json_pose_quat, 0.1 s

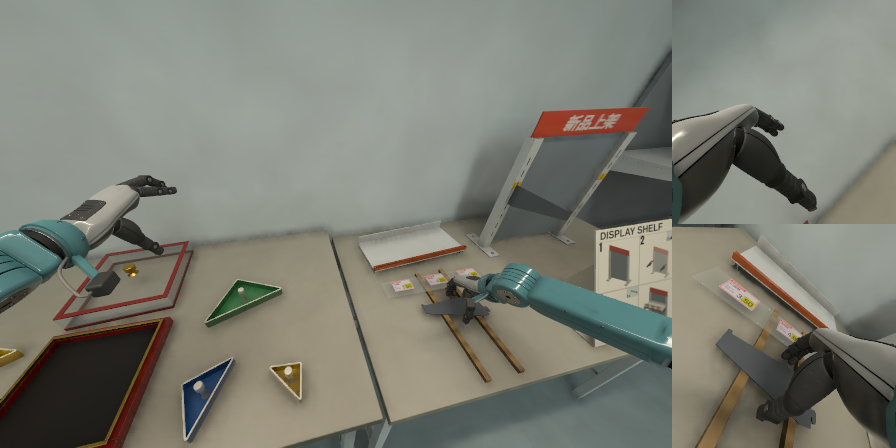R 483 -448 23, -6 0 -100, 98 -18 -6, 78, tips 15 1 124, 21 94 126, 4 94 125. L 582 231 353, 68 -19 -71, -68 18 -71, 96, tips 15 12 123, 21 -106 124, 4 -106 125. Base. Head -12 35. Camera 166 -18 589, 80 -17 -57, -21 -98 0
{"right": {"position": [0.483, -0.448, 0.023], "rotation": [0.019, -0.766, -0.642, 0.022], "gripper": 0.078, "thumb": [0.015, 0.001, 0.124], "index": [0.021, 0.094, 0.126], "middle": [0.004, 0.094, 0.125]}, "left": {"position": [0.582, 0.231, 0.353], "rotation": [0.230, -0.561, 0.734, -0.305], "gripper": 0.096, "thumb": [0.015, 0.012, 0.123], "index": [0.021, -0.106, 0.124], "middle": [0.004, -0.106, 0.125]}, "base": [0.000, 0.000, 0.000], "head": [-0.209, 0.610]}

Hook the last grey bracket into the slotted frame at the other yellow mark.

{"right": {"position": [0.483, -0.448, 0.017], "rotation": [0.018, -0.766, -0.642, 0.022], "thumb": [0.015, 0.000, 0.125], "index": [0.021, 0.094, 0.125], "middle": [0.004, 0.095, 0.125]}}
